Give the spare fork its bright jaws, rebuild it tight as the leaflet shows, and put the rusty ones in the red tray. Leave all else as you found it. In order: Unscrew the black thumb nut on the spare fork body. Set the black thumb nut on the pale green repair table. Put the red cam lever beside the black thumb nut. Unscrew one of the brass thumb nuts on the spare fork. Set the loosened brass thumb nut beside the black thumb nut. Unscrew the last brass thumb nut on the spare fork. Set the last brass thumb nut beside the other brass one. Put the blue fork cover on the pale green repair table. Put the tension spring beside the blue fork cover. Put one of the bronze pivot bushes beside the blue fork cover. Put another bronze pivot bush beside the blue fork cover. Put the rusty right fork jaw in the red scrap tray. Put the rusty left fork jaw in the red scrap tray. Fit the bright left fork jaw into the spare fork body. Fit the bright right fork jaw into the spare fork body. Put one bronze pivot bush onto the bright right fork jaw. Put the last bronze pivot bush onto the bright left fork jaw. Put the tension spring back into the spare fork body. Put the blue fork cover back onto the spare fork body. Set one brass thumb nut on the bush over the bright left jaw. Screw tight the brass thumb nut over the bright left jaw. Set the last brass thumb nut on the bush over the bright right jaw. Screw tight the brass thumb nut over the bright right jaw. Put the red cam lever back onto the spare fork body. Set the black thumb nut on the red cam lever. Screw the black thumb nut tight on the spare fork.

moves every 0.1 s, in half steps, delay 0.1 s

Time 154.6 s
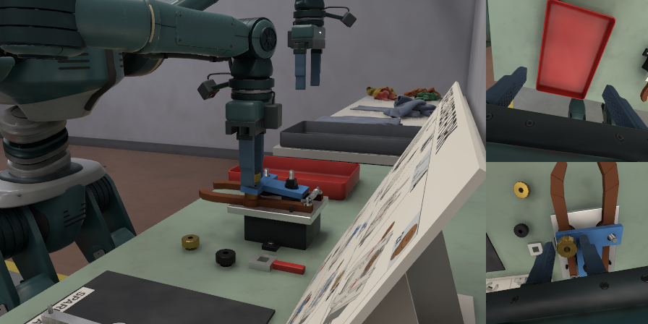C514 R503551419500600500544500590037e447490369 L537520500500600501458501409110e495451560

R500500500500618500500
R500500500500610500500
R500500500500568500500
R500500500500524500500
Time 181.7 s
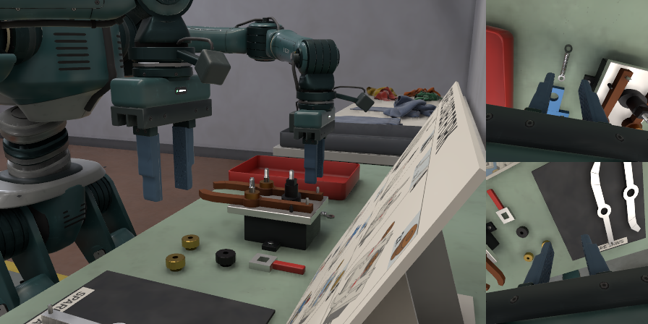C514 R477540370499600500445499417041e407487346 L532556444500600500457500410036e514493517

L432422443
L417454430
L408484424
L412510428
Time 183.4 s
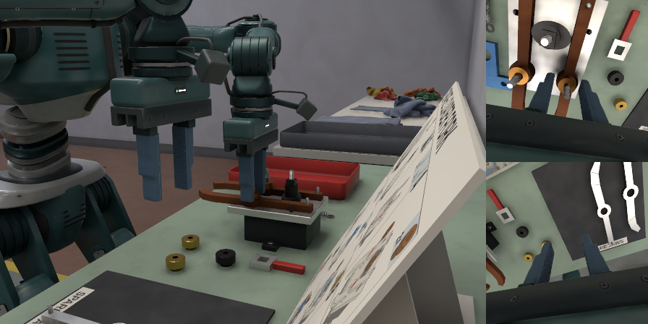C514 R477540370500600500445499417041e407487346 L503558420500600500457500410036e508494494

hold
hold
hold
L500494500
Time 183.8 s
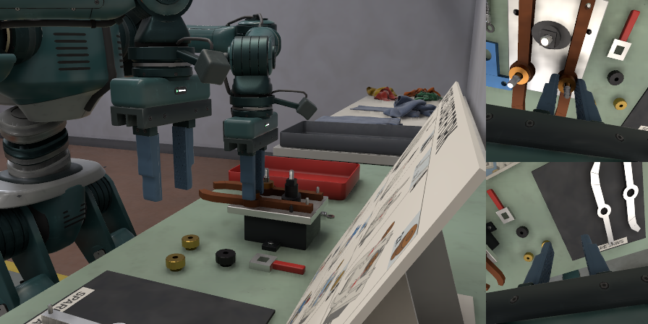C514 R477540370499600500445499417041e407487346 L503558420500600500457501410024e508494494

L500480500
L500466500499500501490
L500456500
L501448501
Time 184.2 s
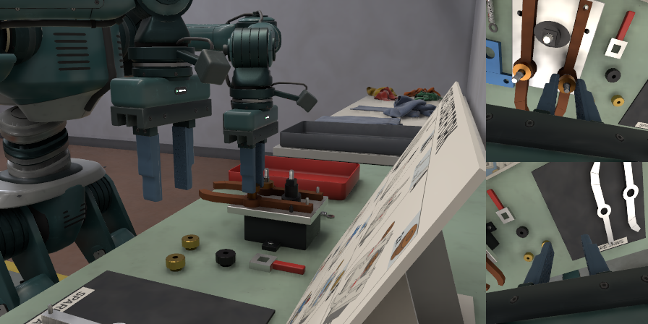C514 R477540370499600500445499417041e407487346 L503554420500600500457500410023e508492495

L500438500
L499440517
L498452545
L495468578e522474572
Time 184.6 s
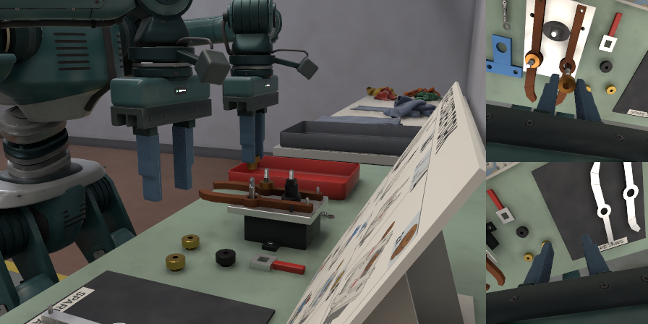C514 R477540370500600500445499417041e407487346 L503541421500600500457500410023e509485497

L494482603501502499500
L493494620
L493502626
L493520620
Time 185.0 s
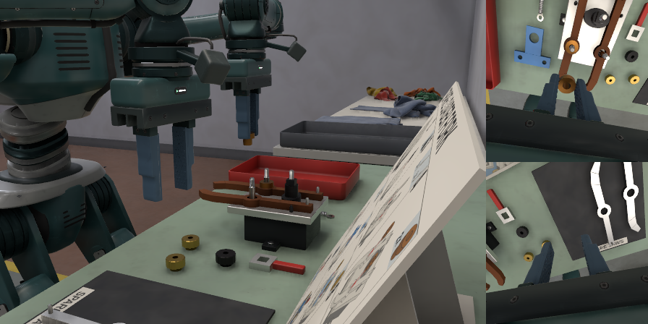C514 R477540370500600500445500417041e407487346 L502537442501600500457500410023e514482517

L492544613
L493570596
L495594572
L498600545e491544541
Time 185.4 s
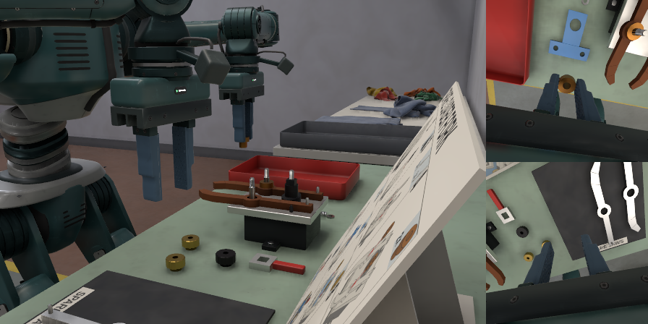C514 R477540370500600500445500417041e407487346 L500545466500600500456500410023e513487540

L499594523500500500500e495540518
L500578508e498530504
L501562501e499530496
L501544499e499524496
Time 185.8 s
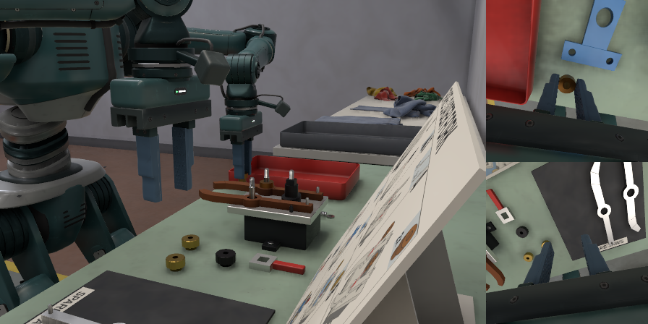C514 R477540370499600500445499417041e407487346 L499566473500600500456500410023e512496546

L500530500e499516496
L500518500e500506500
hold
hold
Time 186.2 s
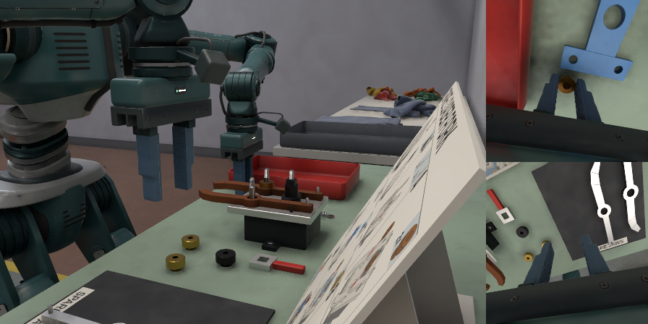C514 R477540370500600500445499417041e407487346 L499573473500600500456500410023e512499545

hold
L500504500500500500512
hold
hold
hold
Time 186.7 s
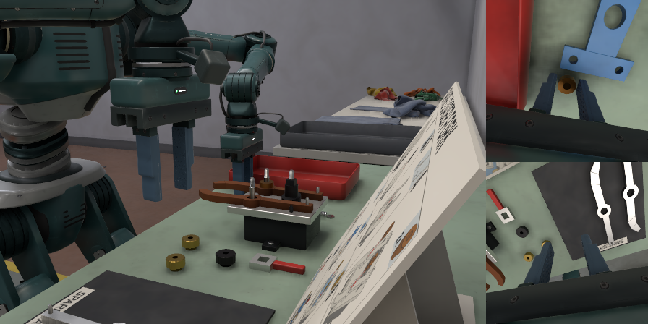C514 R477540370499600500445499417041e407487346 L499573473500600500456500410034e512499545

L500490500
L500476500
L499454499
L500432497
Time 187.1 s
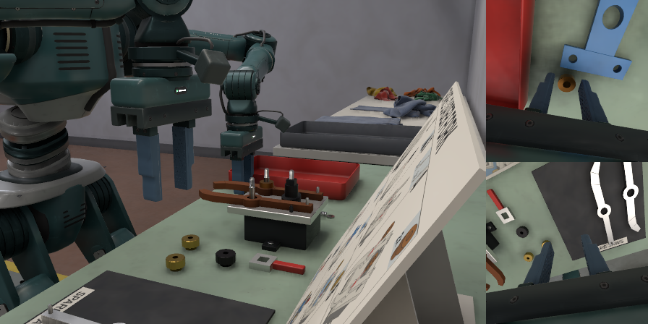C514 R477540370499600500445499417041e407487346 L499571473500600500456500410035e512498545

L503410486
L507394469
L514400444
L522422415
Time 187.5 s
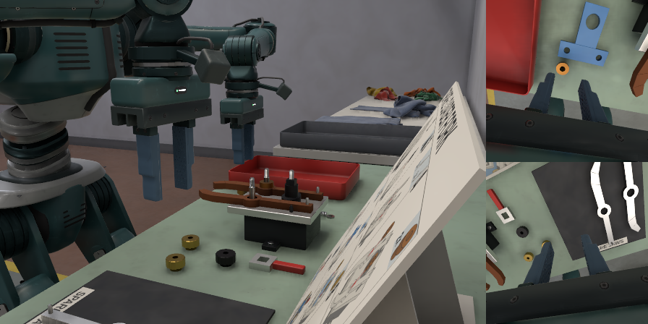C514 R477540370500600500445499417041e407487346 L500552469500600500456500410035e513490543

L527454394e509472400
L528484382
L527510391
L524530410
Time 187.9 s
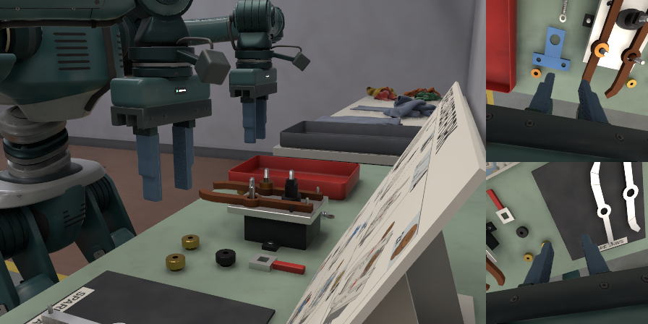C514 R477540370499600500445499417041e407487346 L506541448500600500456500410035e514484522

L517542441
L507550475
L503552494
L500546500
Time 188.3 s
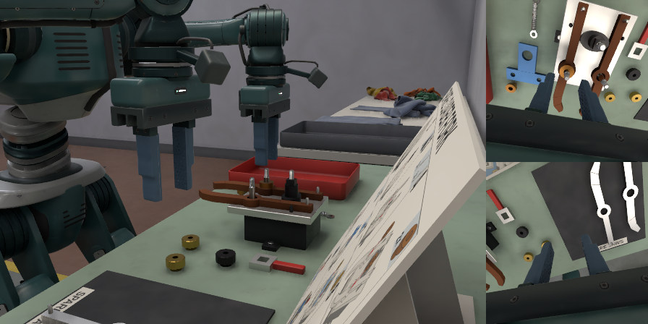C514 R477540370499600500445499417041e407487346 L510549434500600501456501410035e513488509

L500534500
L500526500
L501518501
hold
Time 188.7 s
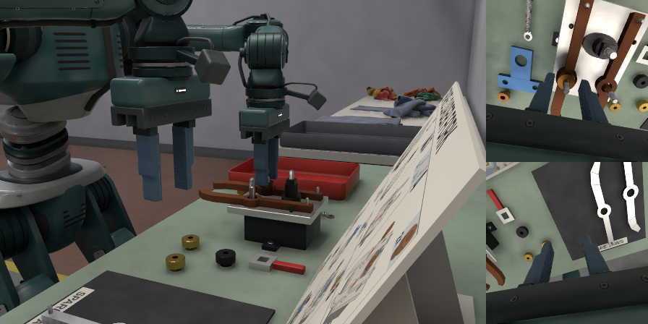C514 R477540370500600500445499417041e407487346 L510557434500600500456500410035e513493509

L500502500
hold
hold
L500500500499500501481
hold
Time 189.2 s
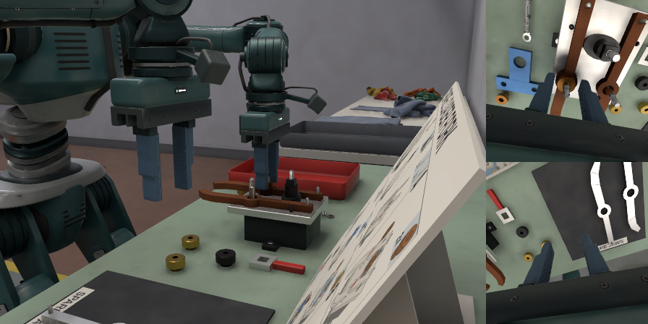C514 R477540370500600500445499417041e407487346 L510558434500600500456500410035e513493509

hold
hold
L500494500
L500482500
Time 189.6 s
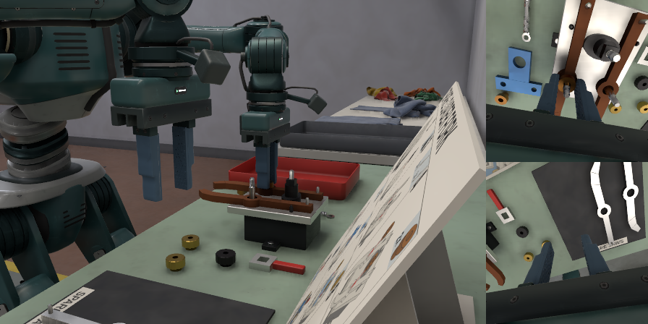C514 R477540370499600500445499417041e407487346 L510558434500600499456499410024e513493509

L500470500501500499490
L500464500
L500456500
L500448500
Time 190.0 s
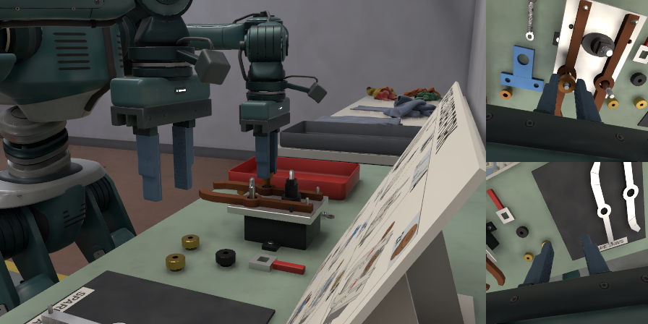C514 R477540370499600500445499417041e407487346 L510552434501600500456500410023e513490509

L491446517
L471452545
L454470577
L440496601e507490591
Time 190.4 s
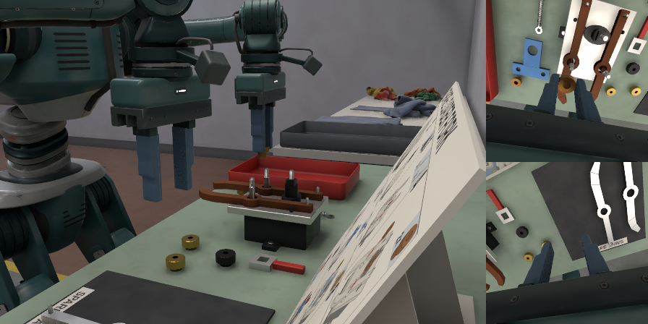C514 R477540369499600500445499417041e407487346 L507541439501600500456500410023e514485514

L439538599
L453586579
L470610550
L485608525
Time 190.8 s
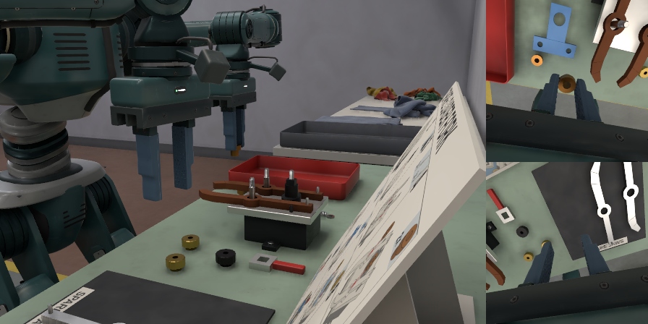C514 R477539370500600500445499417041e407487346 L495549458501600500456500410023e514488531

L493590510
L497568503
L500546500
L500530500
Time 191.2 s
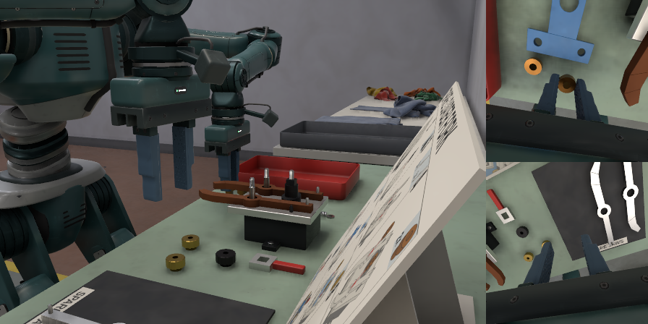C514 R477540370500600500445499417041e407487346 L492569462500600500456500410023e514498532

L500516500
hold
hold
L500502500500500500510
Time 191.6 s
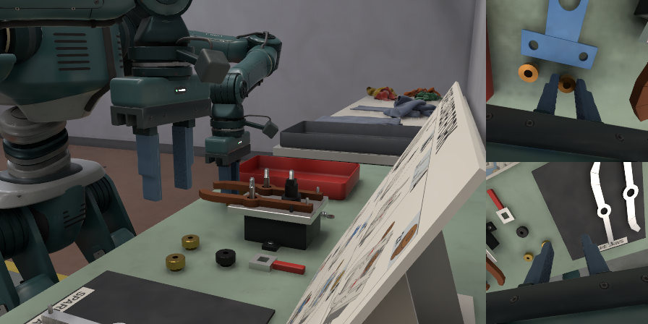C514 R477540370500600500445499417041e407487346 L492573462500600500456500410023e514500532

L500502500500500500509
hold
hold
L500492500
L500478500
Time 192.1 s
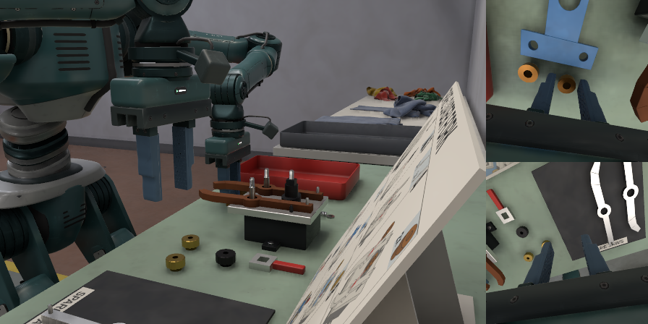C514 R477540370499600500445499417041e407487346 L492573462500600500456500410032e514501532

L502454496
L502426493e504456502
L507402480e505442490
L514388460
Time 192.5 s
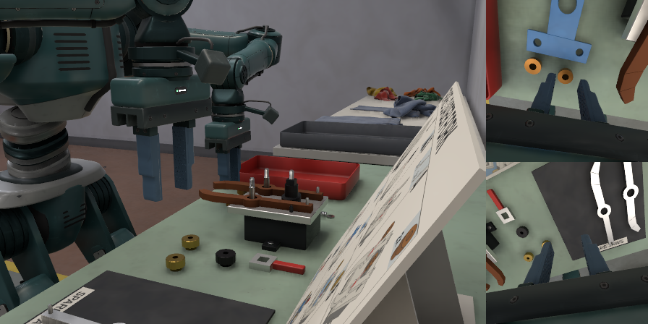C514 R477540370499600500445499417041e407487346 L493563461500600500456500410032e514495532

L524400429
L534430398
L542464380
L545490372
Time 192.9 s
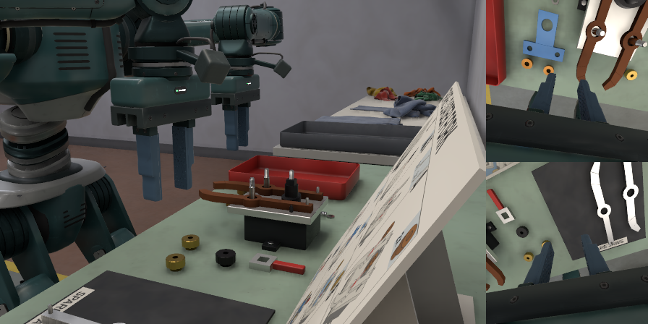C514 R477540370499600500445499417041e407487346 L498543446500600500456500410032e514485520

L542510380499500501500
L535530400
L524546435
L511560471
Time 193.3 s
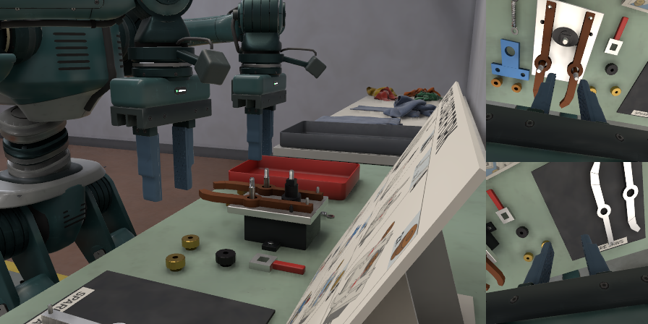C514 R477540370499600500445499417041e407487346 L507543421499600500456500410032e509487496

L505562493
L503556500
L501544501
L500534500
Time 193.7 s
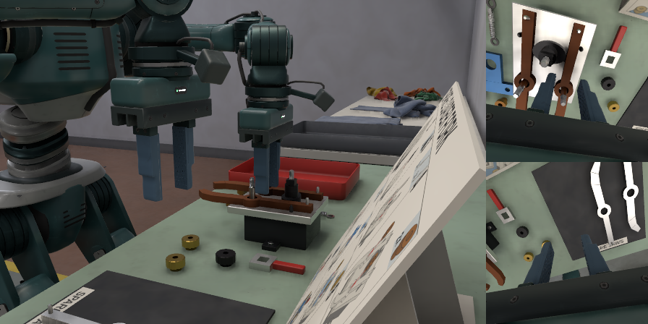C514 R477540370500600500445499417041e407487346 L509555417499600500456500410032e507493492

L500520500
L500508500
hold
hold
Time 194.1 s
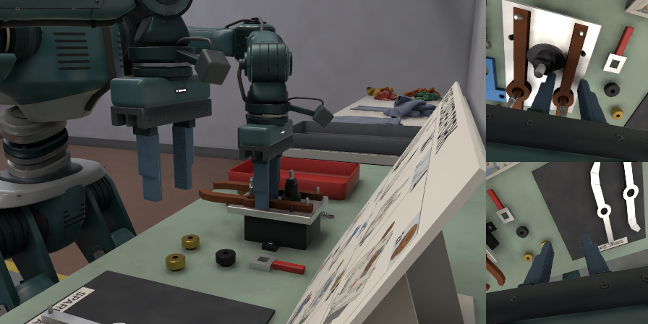C514 R477540370500600500445499417041e407487346 L509560417500600500456500410032e507495492

L500500500500500500467
hold
hold
hold
hold
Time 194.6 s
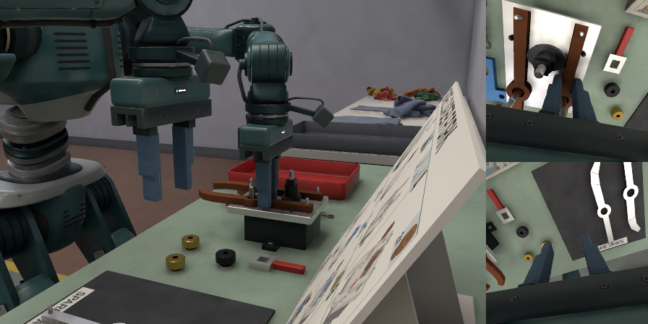C514 R477540370499600500445499417041e407487346 L509560417500600500456500410014e507495492

hold
L500494500
L500482500
L500466500
L499454501
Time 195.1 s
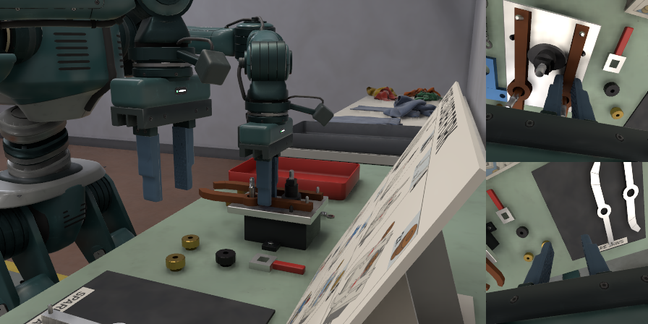C514 R477540370499600500445499417041e407487346 L509559417500600500456500410013e507495492

L500444500
L500436500
L506440519
L518454552
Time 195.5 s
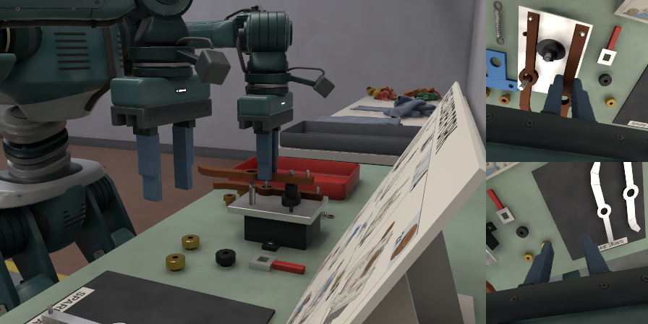C514 R477540370499600500445499417041e407487346 L509547417500600500456499410013e508489493

L532470588
L540480612
L544488625
L544494631503498500500e513494627
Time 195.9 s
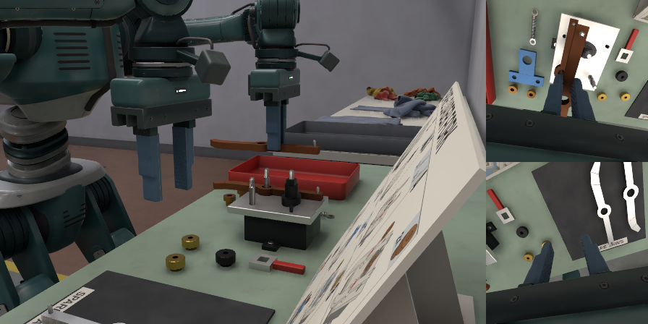C514 R477540370499600500445499417041e407487346 L515540435500600499456499410013e513485510

L545498632e502494623
L547500631e490500626
L547504631e481506624
L545512629e472510615
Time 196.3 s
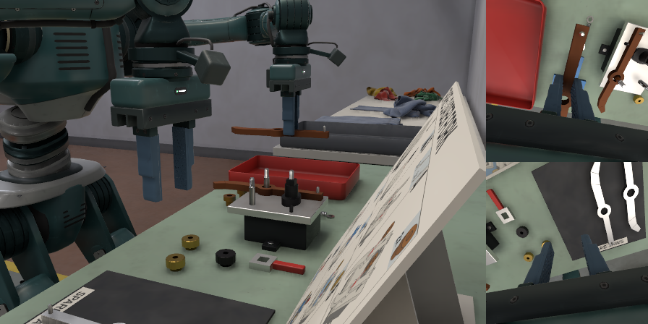C514 R477540370499600500445499417041e407487346 L524540463500600500457500410013e513485538

L544524628e466512605
L543540624
L538556606
L529574582
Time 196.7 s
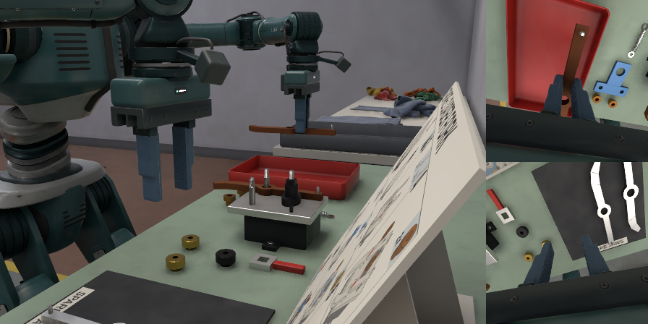C514 R477540370499600500445499417041e407487346 L534545491500600500457500410013e506488561

L519576553
L509566527
L502542509
L501516501
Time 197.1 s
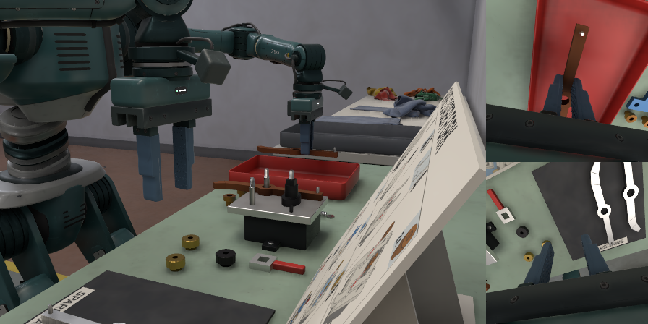C514 R477540370499600500445499417041e407487346 L538561504500600500457500410013e502493568

hold
hold
L499516499
L497532497
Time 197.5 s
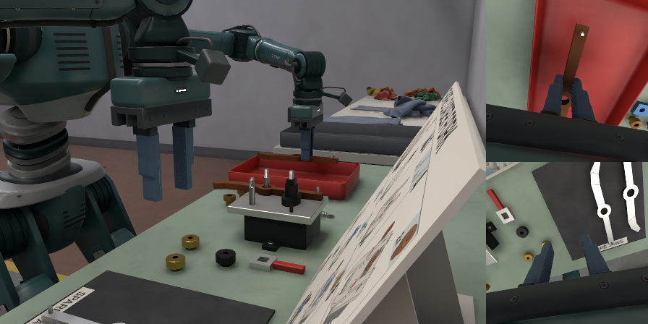C514 R477540370499600500445499417041e407487346 L538563504500600500457500410013e502494568

L499536499500500500500
L499530499
L499526499
L499522499
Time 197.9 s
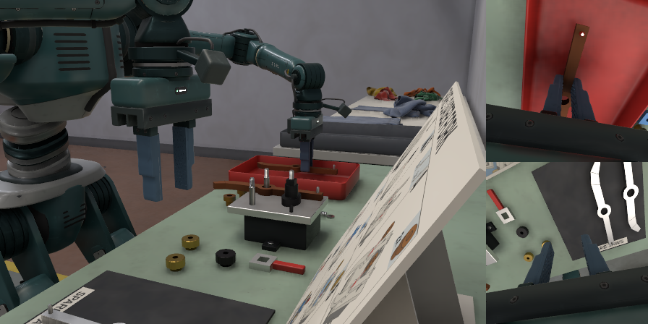C514 R477540370499600500445499417041e407487346 L538570504500600500457500410013e502497567

L499514499
L499510499
hold
hold
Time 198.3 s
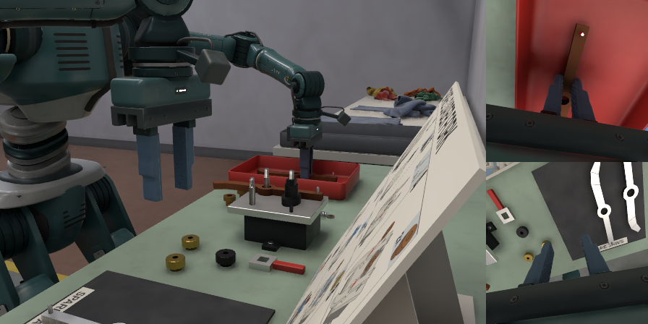C514 R477540370499600500445499417041e407487346 L537574503500600500457500410013e502498566

hold
L500502500499502499514
hold
hold
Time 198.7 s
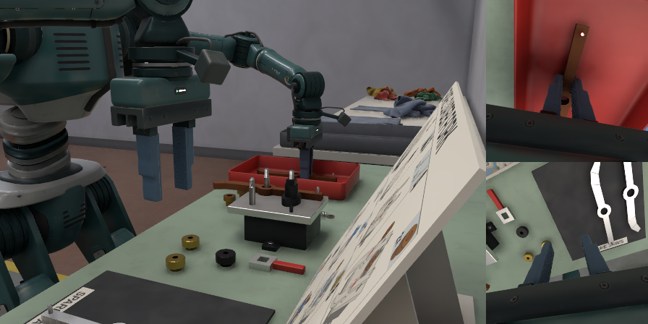C514 R477540370500600500445499417041e407487346 L537574503500600500456500410019e502498566

hold
L499492501
L499476501e500484503
L500460500
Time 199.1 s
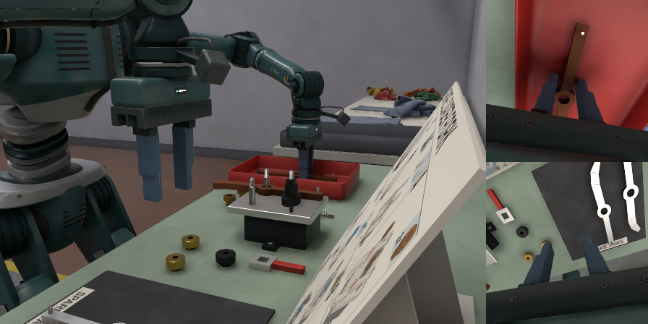C514 R477540370499600500445499417041e407487346 L537573504500600500456500410027e502498567

L500450500
L500438497
L496426490
L490416468
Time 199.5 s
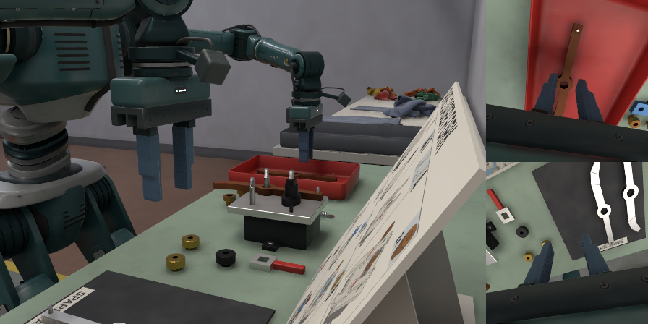C514 R477540370499600500445499417041e407487346 L537561503500600500456500410027e502494568

L481414441
L473426414
L468446394
L464468384e538480405
